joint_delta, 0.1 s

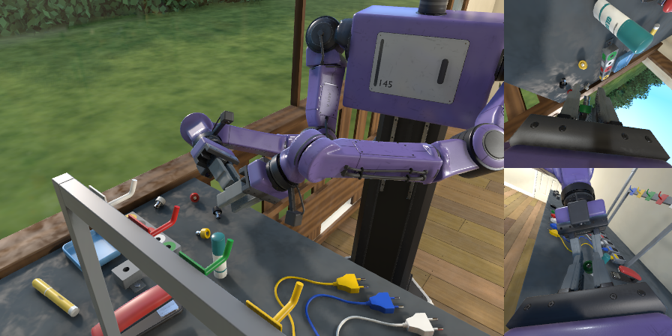R joints 23 -13 -139 101 12 130 -159, 555 -251 122, 55 82 -17, 70 -35 62, 21. L joints 60 -11 122 54 50 61 80, 582 -239 98, 19 -75 -63, 70 -34 62, 30. Torso joints 783. Camera 1092 118 548, -74 -44 -51, -51 86 -1

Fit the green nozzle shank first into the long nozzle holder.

R500500500500500500500480 L500511499518498507506500
